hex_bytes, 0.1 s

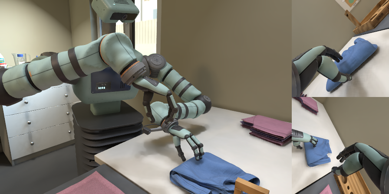R 36 164 449, 9 100 -2, 97 -9 -22, 24, tips 13 21 104, 18 58 105, 3 58 105. L 145 330 544, 32 87 -38, -56 50 66, 50, tips 13 -8 105, 18 -70 106, 4 -71 105. Base. Camera 366, 0 23 97, 100 -1 0

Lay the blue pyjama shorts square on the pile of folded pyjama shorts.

800800800800800800B2380080080080080080080080080080381082380080080061D800800800800800800800800800800800800
